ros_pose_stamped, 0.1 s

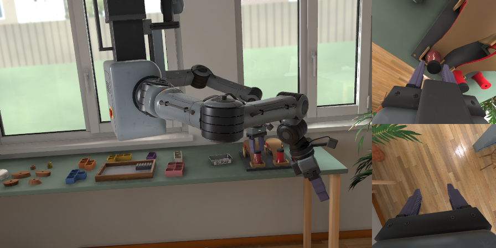R 463 -484 186, 35 -20 -92, -49 -87 0, 65. L 633 250 82, 0 0 -100, 98 22 1, 45. Base. Camera -173 -1316 655, 26 94 -23, 96 -29 -8
right_pose: {position: {x: 0.4632, y: -0.4838, z: 0.1863}, orientation: {x: 0.947, y: -0.250, z: 0.196, w: 0.053}}
right_gripper: {position: 0.0650}
left_pose: {position: {x: 0.6328, y: 0.2502, z: 0.0822}, orientation: {x: 0.624, y: 0.782, z: 0.003, w: 0.001}}
left_gripper: {position: 0.0453}
base: {forward: 0.0000, left: 0.0000, turn_left: 0.000}

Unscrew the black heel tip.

right_pose: {position: {x: 0.4625, y: -0.4838, z: 0.1855}, orientation: {x: 0.947, y: -0.250, z: 0.196, w: 0.053}}
left_pose: {position: {x: 0.6320, y: 0.2496, z: 0.0809}, orientation: {x: 0.648, y: 0.762, z: 0.003, w: 0.002}}
left_gripper: {position: 0.0203}
base: {forward: -0.0001, left: 0.0000, turn_left: 0.000}
